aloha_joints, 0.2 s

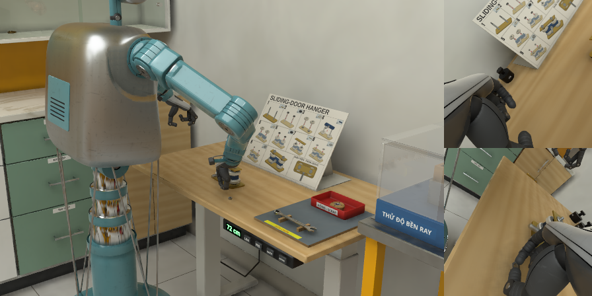R joints 44 61 -85 108 66 -26 -25, 338 -203 20, 0 -1 -100, 36 93 -1, 2, tips 18 34 106, 19 57 108, 7 44 64. L joints 55 59 -78 125 29 -59 57, 427 194 141, 0 0 -100, -94 34 0, 27, tips 16 -18 106, 17 -76 107, 6 -44 74. Torso joints 323. Base. Camera -743 -1645 749, 57 76 -31, 80 -60 0
[0.960, 1.029, -1.360, 2.183, 0.498, -1.023, 0.988, 0.28, 0.016, -0.018, 0.106, 0.017, -0.076, 0.107, 0.006, -0.044, 0.074, 0.769, 1.061, -1.481, 1.887, 1.157, -0.453, -0.428, 0.02, 0.018, 0.034, 0.106, 0.019, 0.057, 0.108, 0.007, 0.044, 0.064, 0.323, 0.000, 0.000, 0.000]

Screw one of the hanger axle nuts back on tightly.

[0.959, 1.029, -1.360, 2.183, 0.498, -1.023, 0.988, 0.28, 0.016, -0.018, 0.106, 0.016, -0.077, 0.108, 0.006, -0.044, 0.074, 0.769, 1.061, -1.481, 1.886, 1.158, -0.453, -0.429, 0.00, 0.018, 0.038, 0.104, 0.019, 0.053, 0.105, 0.007, 0.045, 0.062, 0.323, 0.000, 0.000, 0.000]
